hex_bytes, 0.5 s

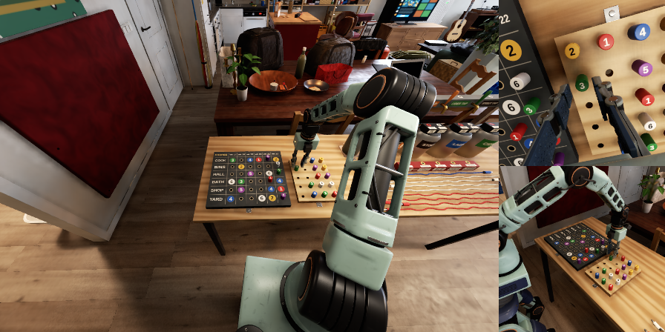R 256 658 570, 0 100 -1, 100 0 3, 36. Base. Camera 1535, 0 77 64, 100 0 0

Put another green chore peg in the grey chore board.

80780E924800800800BD7800800800
